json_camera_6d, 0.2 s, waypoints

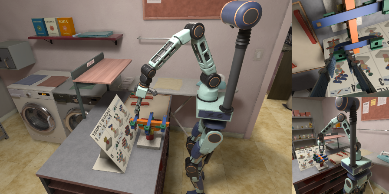R -57 79 1126, -25 81 53, -19 50 -85, 31. Base. Camera 844, -3 -87 -50
{"arm": {"position": [-0.057, 0.079, 1.126], "rotation": [0.950, 0.312, -0.026, -0.187, 0.498, -0.847], "gripper": 0.031}, "base": [0.000, 0.000, 0.000]}

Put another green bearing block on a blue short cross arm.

{"arm": {"position": [-0.056, 0.089, 1.132], "rotation": [0.950, 0.311, -0.024, -0.184, 0.498, -0.847], "gripper": 0.023}, "base": [0.000, 0.000, 0.000]}
